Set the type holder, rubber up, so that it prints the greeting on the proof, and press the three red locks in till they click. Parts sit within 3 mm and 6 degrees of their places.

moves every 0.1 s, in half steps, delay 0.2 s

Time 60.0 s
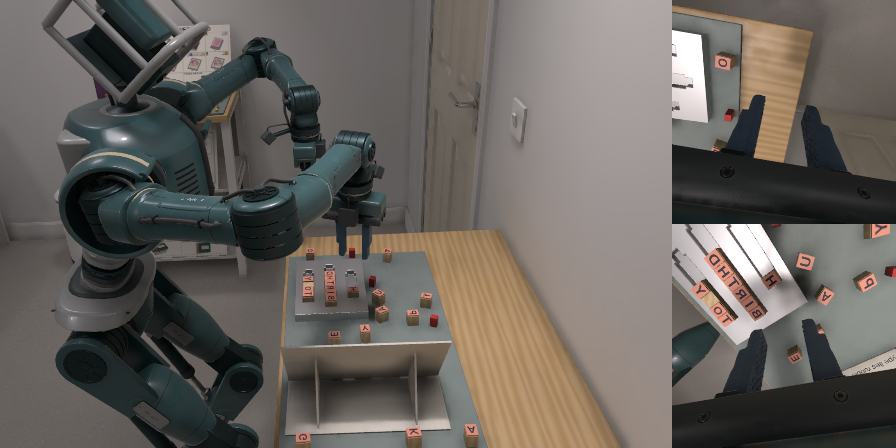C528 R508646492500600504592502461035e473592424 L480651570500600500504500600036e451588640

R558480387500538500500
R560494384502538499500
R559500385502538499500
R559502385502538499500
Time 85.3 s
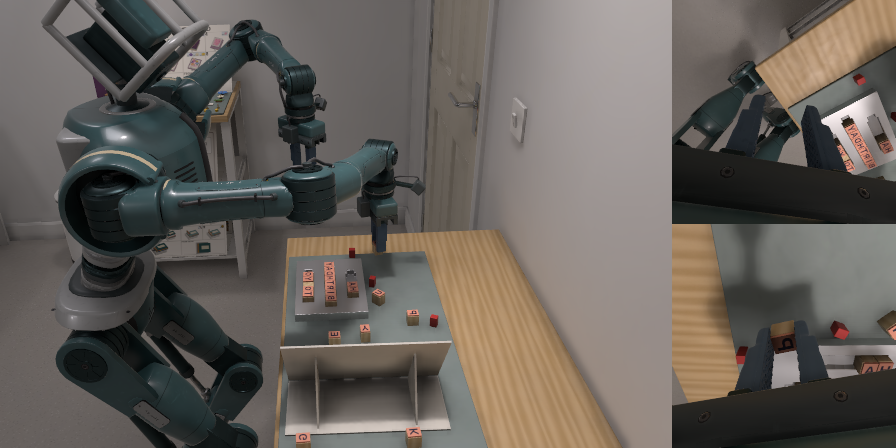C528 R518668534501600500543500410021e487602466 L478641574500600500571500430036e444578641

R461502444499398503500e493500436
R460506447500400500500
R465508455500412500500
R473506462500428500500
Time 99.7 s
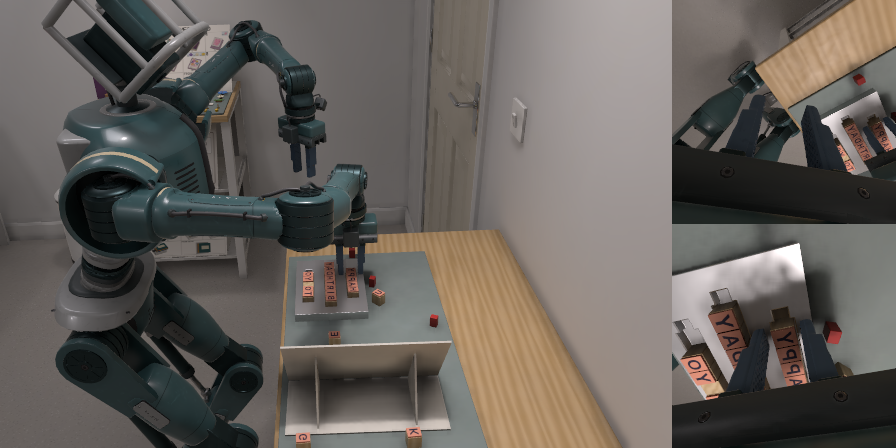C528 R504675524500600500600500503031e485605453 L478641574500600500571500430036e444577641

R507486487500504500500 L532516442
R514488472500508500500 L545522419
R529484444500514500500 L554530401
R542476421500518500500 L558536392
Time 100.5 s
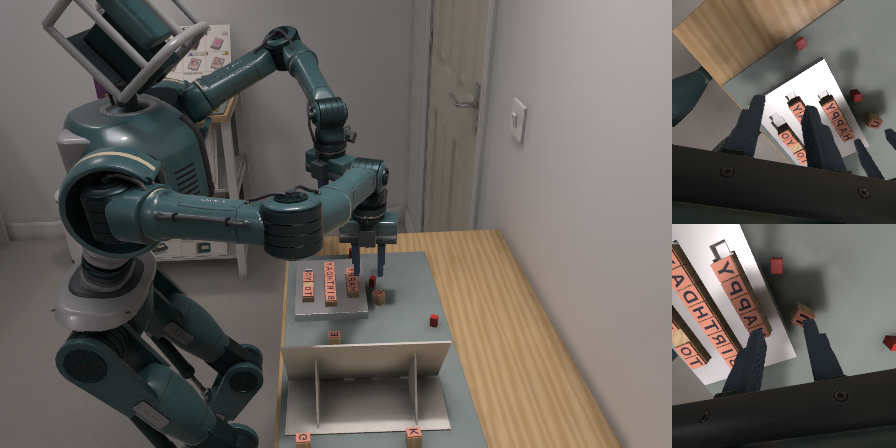C528 R516666501500600500599500484036e480601436 L497653539500600501571501430036e472578606

R553492392500526500500 L556552397
R553496392500526500500 L556554397
R548500404498522501500 L549548410
R538502423498518501500 L539542429
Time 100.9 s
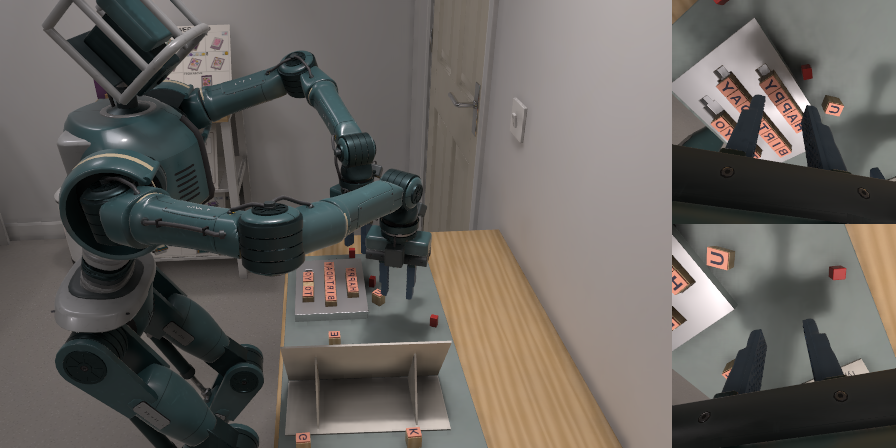C528 R528663477500600501594500465036e475600425 L510664516499600500571501430036e480589582

R525502453499510498500 L527526456
R515500474499506498500 L516514475
R506500490 L509506491
hold
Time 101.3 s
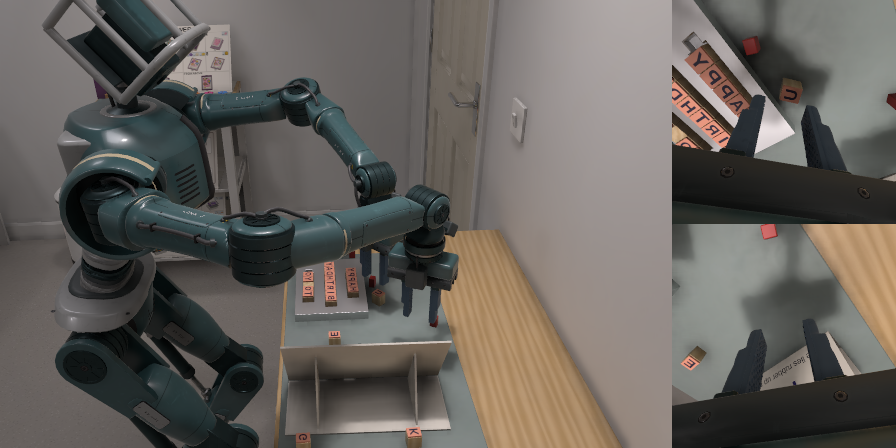C528 R534663465500600500590500456036e473601423 L516670505500600500571500430036e480597568

L500500500500500500500
hold
L500502500
L502514499500502500500
L502526499500504500500
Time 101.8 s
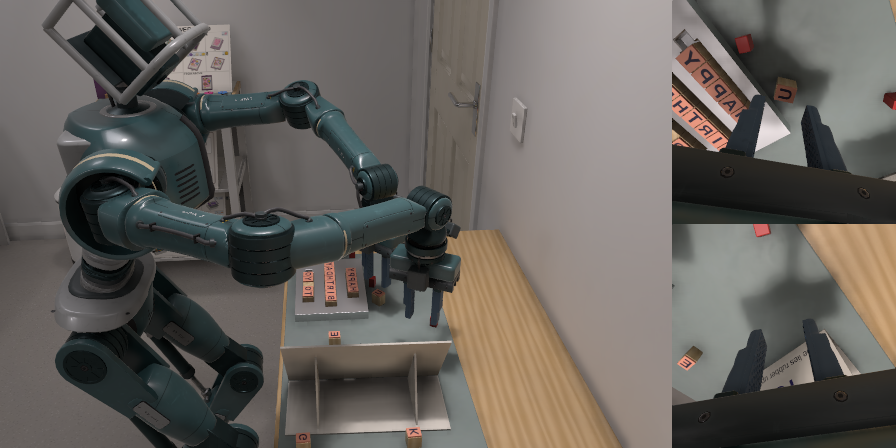C528 R534664465500600500590500456036e473601423 L516671504500600500571500430036e480597568

L500534500
L501536502500502500500
L500528500
L500518500500500500464
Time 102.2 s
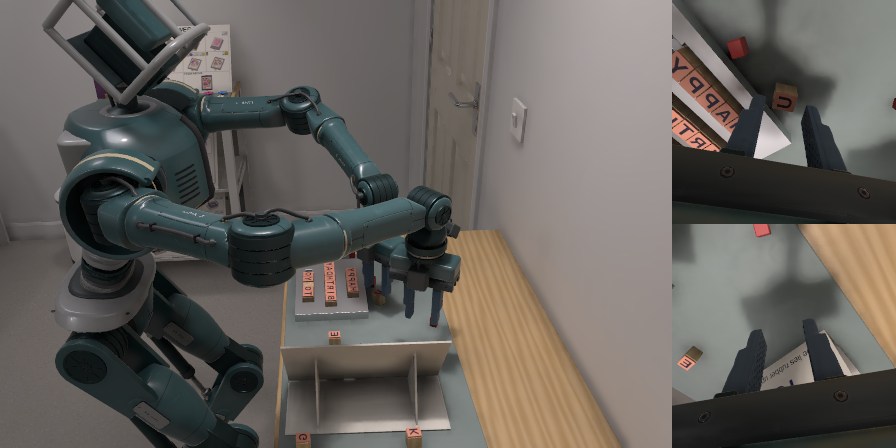C528 R534663465500600500590500456036e473601423 L516678504500600500570500428036e480601567

hold
hold
hold
L500498500500502500500
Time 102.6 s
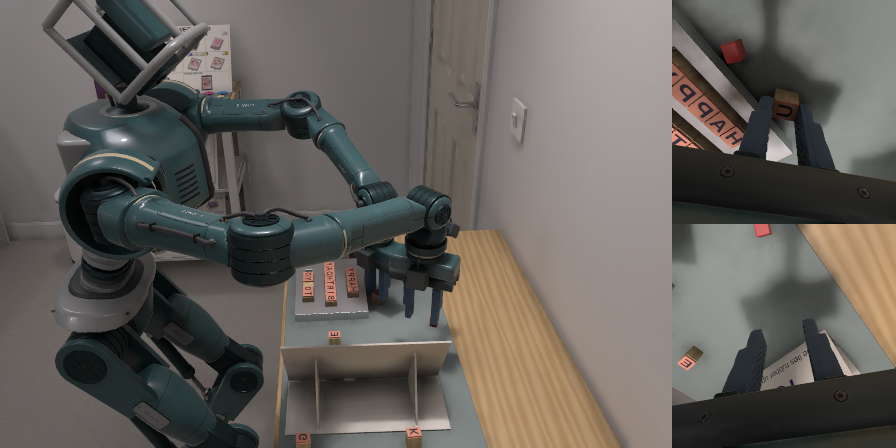C528 R534663465500600500590500456036e473601423 L516680504500600500570500428021e480602566

L496478502500512500500
L490454507500526500500
L476438515500552500500
L462432523500576500500
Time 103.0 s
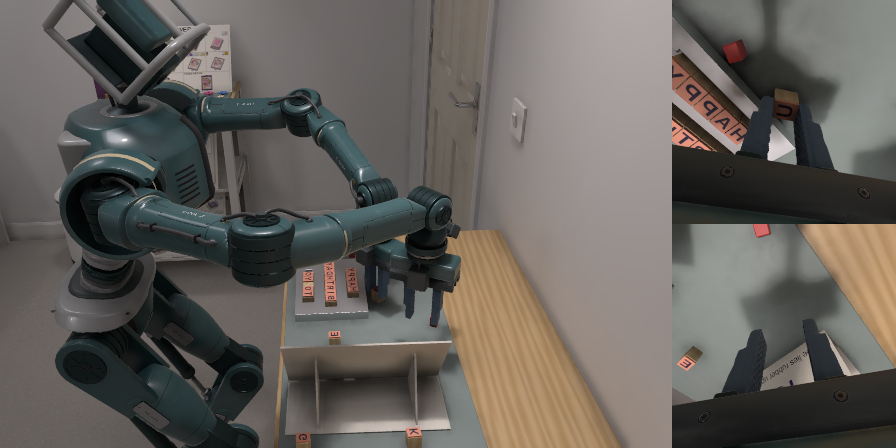C528 R534664465500600500590500456036e473601423 L515675505500600500562500422021e480599568

L453446530500590500500
L445462534501598502500
L440476537501602502500e497476554
L438486537501602502500
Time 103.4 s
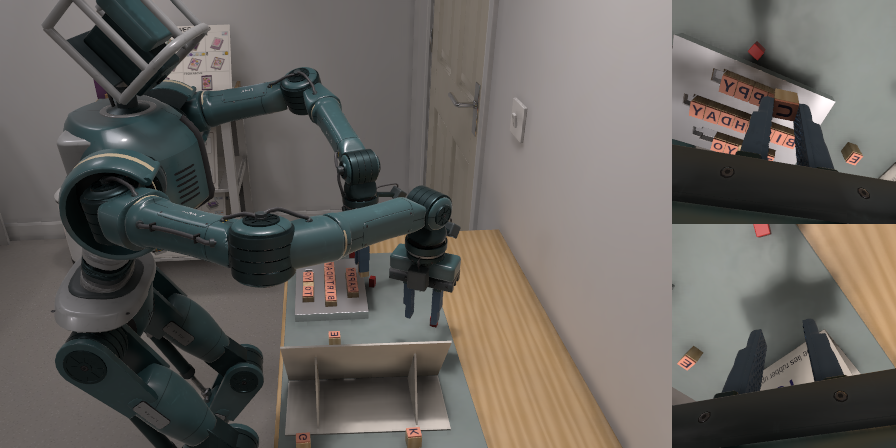C528 R534663465500600500590500456036e473601423 L505663511500600500502500400021e480591580

L439498539501602502500
L439508539501602502500
L440516537500602500500
L444524535502600499500
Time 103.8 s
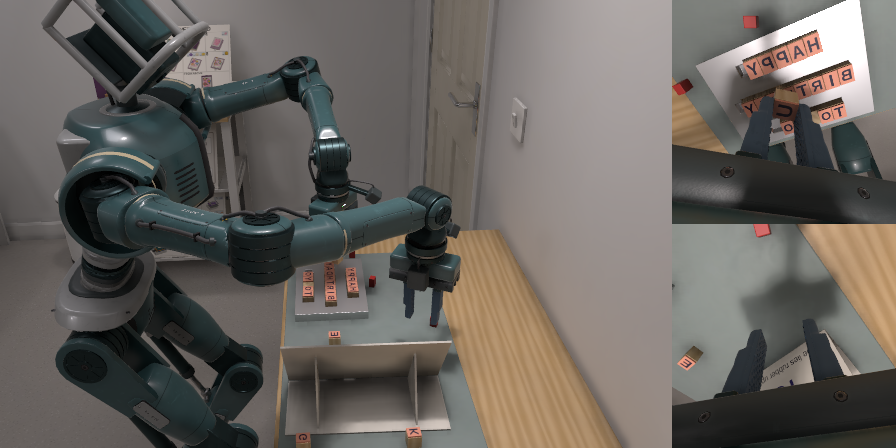C528 R534664465500600500590500456036e473601423 L492662520500600500431500427021e479589591

L454528529503588501500
L463528524501574502500
L478520514500548500500e498506510
L489512506500524500500
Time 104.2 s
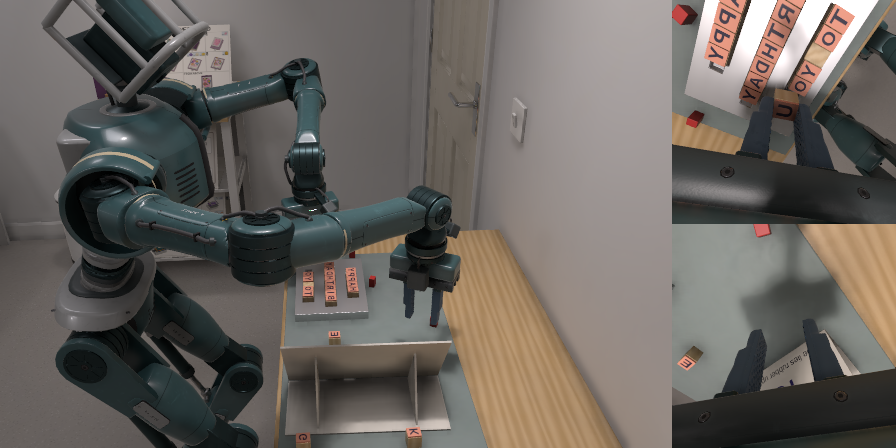C528 R534664465500600500590500456036e473601423 L481667526500600500401500487021e478593598

L496506500501510502500
L498502501
hold
hold
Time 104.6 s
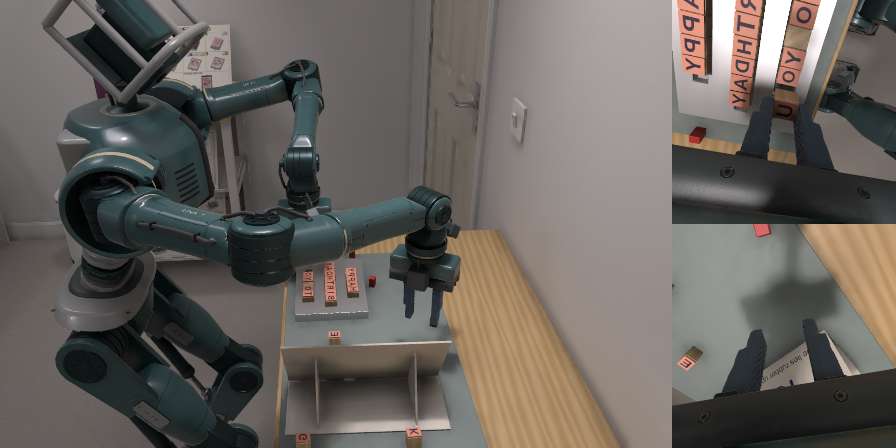C528 R534663465500600500590500456036e473601423 L480669527500600500400500498021e478593599

L500514500
L500528500
L502532499
L502528499
L500522500499500498500
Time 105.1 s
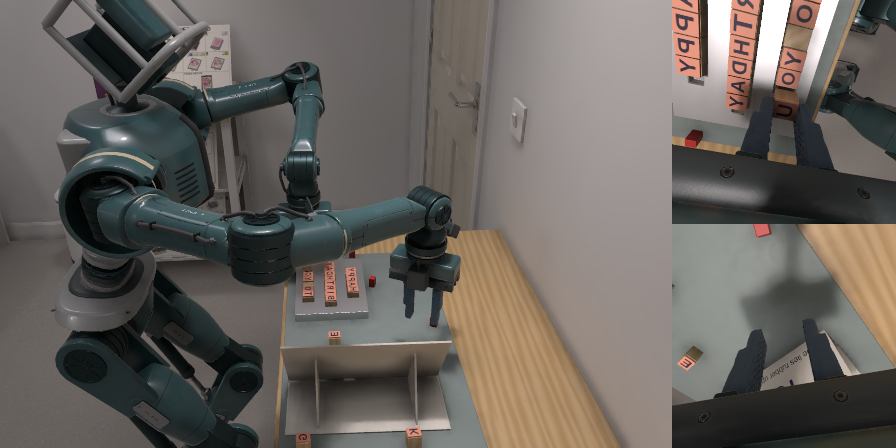C528 R534663465500600500590500456036e473601423 L479673527499600501400500498021e479596598

L500518500
L501510497
L501506497500500500510
hold
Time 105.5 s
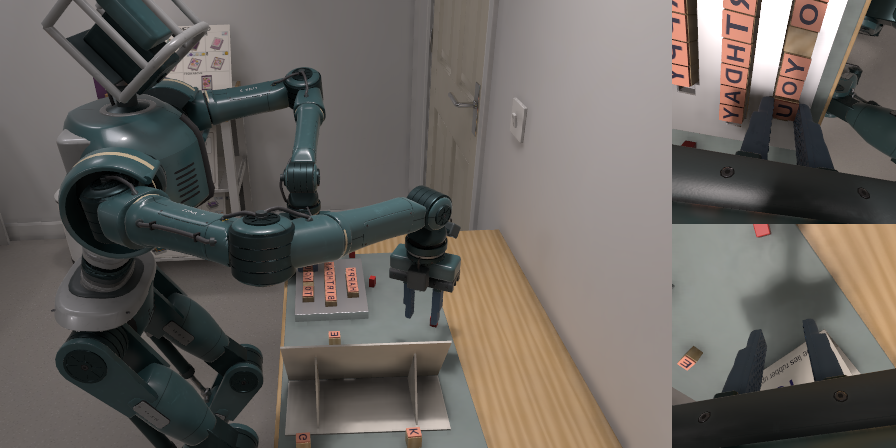C528 R534663465500600500590500456036e473601423 L480678527500600500400500498021e479598597

hold
hold
R501500502500500500491 L500496500
R507500512 L500480500
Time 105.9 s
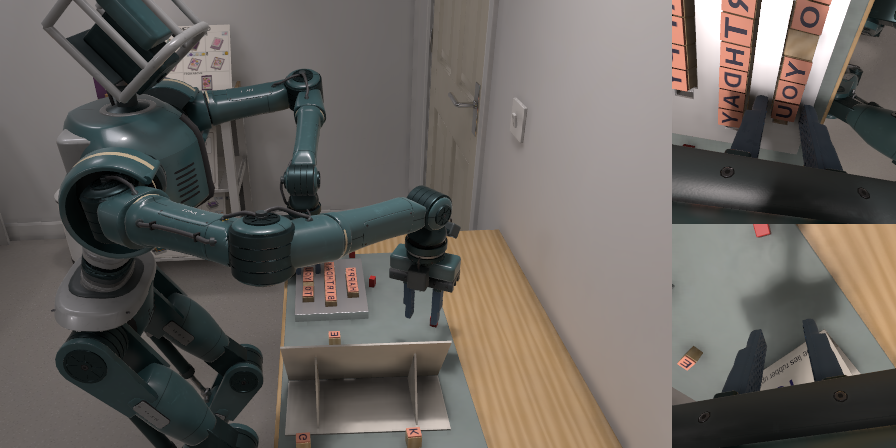C528 R534663465500600500590500456036e473601423 L480678526500600500400500498031e479598597

R512502527 L501466502
R524506553 L510466510
R532514573 L520474521500500500496
R533522575 L537482539
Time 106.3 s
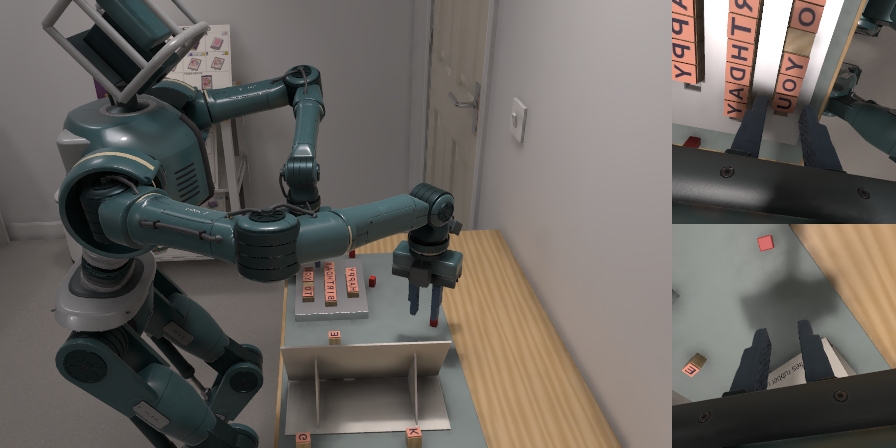C528 R537664471500600500590500456027e477601428 L480672527500600500400500498031e479595599

R529526566 L556484558
R519522544 L568490572
R510512522 L572498575
R504506507 L565506567
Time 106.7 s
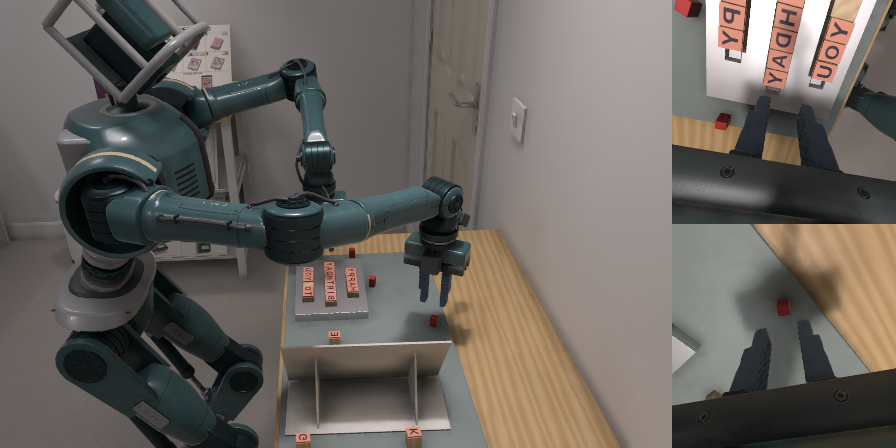C528 R543669485500600500590500456027e483605442 L492669539500600500400500498027e475594610

L553510556e487504527
L533508537
L519504519
L508502507
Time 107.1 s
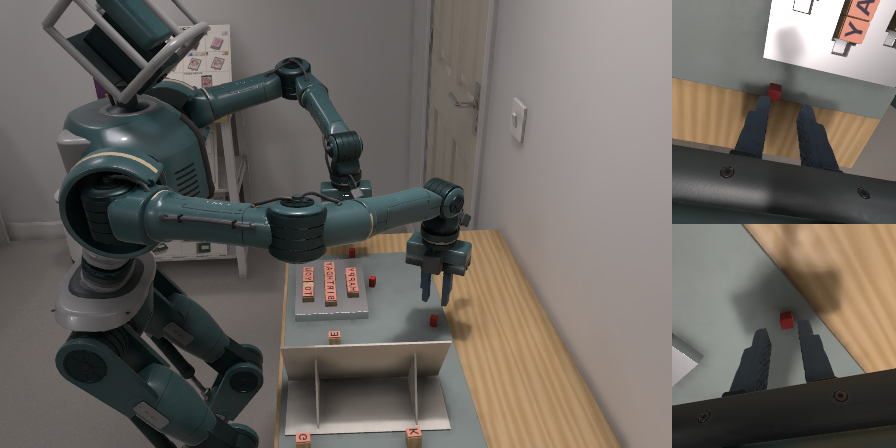C528 R544670486500600500590500456027e483605443 L503671551500600500400500498027e472595617

hold
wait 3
L499500498
hold
L499500498
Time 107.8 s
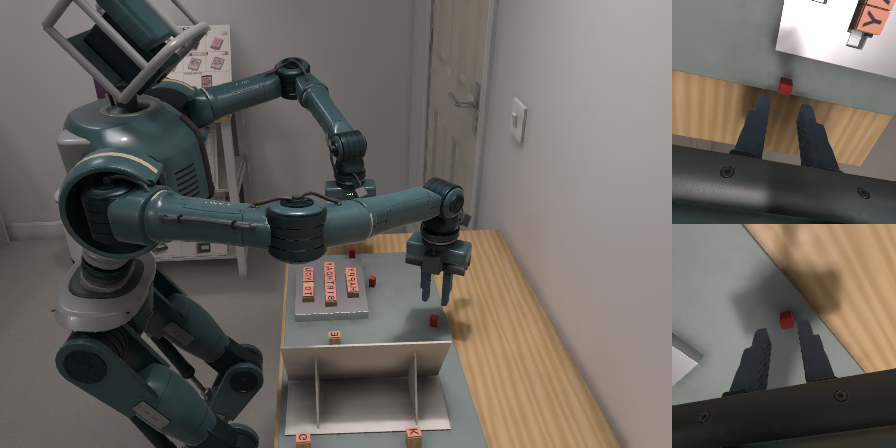C528 R544669486500600500590500456027e483605443 L504671552500600500400500498027e472596617

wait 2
L500514500
L502528499501502502500
L502536499
L502536499
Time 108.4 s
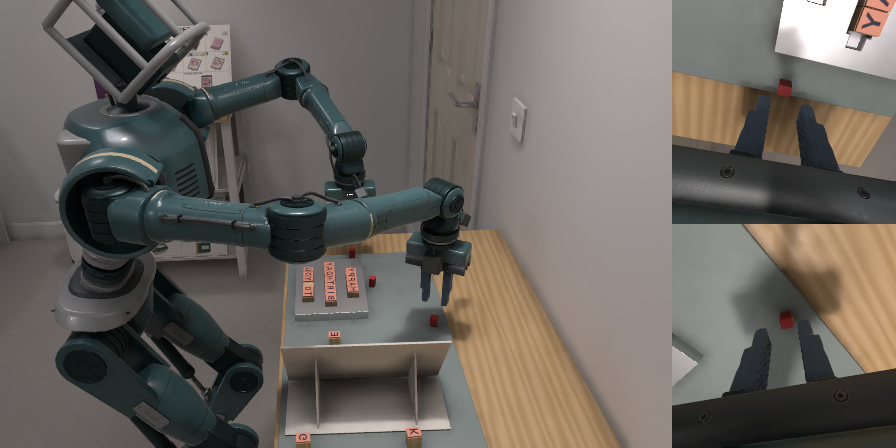C528 R544669486500600500590500456027e483605443 L504673552500600500400500498027e473597616

L500530500
L500520500
L500508500
hold
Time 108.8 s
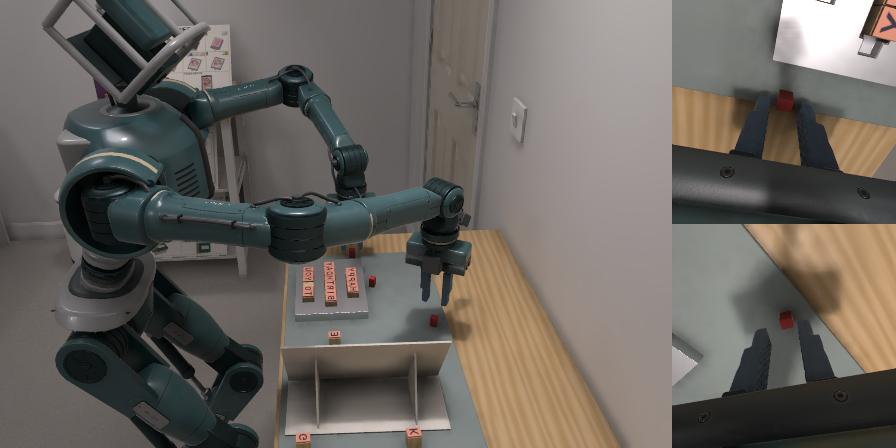C528 R544669486500600500590500456027e483605443 L504680551499600500400499499027e473601615

hold
L500500500499500498473
hold
L500500500500500500500
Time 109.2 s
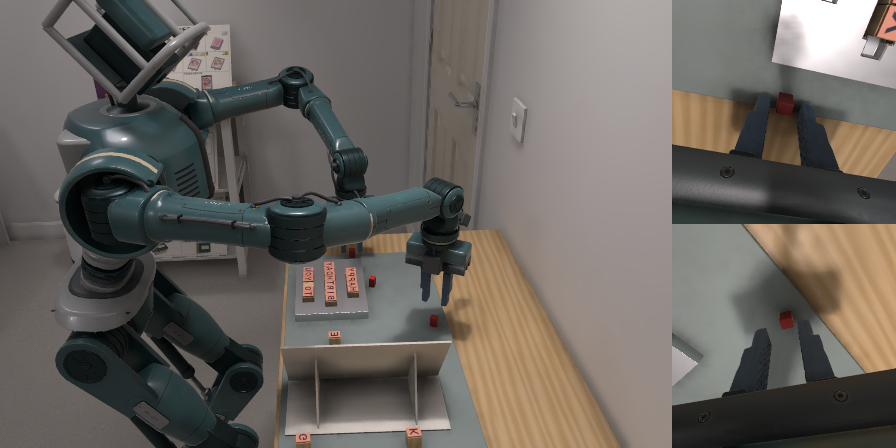C528 R544669486500600500590500456027e483605443 L504680551500600500400500499026e473601615

hold
L499496498
L494480492
L483460482
